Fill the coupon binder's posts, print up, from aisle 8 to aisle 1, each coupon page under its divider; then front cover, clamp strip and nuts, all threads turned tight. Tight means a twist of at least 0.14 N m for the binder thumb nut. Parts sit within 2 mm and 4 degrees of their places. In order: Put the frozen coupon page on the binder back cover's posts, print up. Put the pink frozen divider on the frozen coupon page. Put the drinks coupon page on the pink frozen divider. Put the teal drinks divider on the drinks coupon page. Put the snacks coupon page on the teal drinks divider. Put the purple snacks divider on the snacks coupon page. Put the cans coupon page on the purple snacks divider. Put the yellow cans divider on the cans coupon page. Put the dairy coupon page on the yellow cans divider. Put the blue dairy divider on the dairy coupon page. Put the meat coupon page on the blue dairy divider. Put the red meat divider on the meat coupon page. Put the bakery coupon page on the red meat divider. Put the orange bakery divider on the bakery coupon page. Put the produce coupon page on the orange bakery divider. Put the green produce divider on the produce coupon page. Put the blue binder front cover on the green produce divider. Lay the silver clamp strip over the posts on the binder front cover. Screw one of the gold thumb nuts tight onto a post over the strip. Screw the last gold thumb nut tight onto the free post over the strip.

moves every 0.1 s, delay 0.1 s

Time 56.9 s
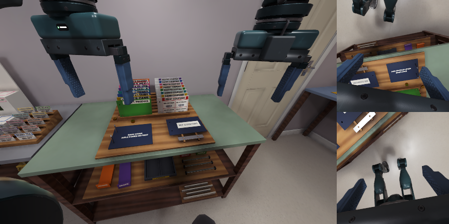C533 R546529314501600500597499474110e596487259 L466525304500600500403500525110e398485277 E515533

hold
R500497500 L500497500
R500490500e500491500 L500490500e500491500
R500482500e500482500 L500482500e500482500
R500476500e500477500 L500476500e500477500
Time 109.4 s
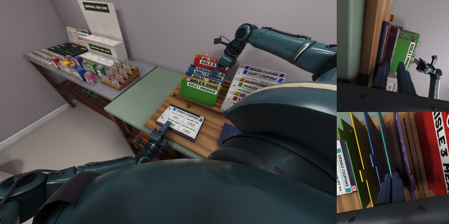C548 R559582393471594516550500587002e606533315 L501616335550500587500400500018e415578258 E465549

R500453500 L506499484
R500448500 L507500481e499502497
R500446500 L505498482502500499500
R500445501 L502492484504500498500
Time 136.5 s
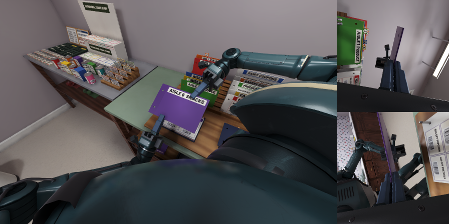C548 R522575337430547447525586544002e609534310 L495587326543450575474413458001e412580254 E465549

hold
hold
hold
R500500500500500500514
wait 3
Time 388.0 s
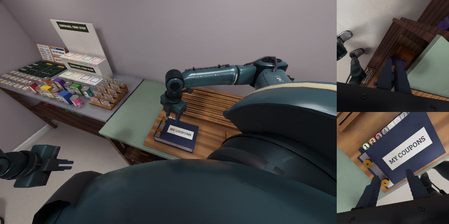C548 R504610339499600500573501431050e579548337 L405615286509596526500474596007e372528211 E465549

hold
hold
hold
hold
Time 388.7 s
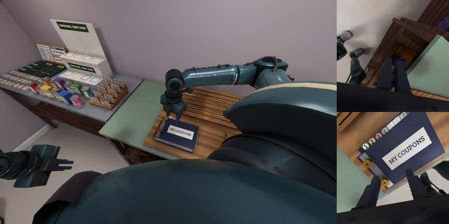C548 R504610339500600500573500431050e579548337 L405615286509596526500474596007e372528211 E465549

done
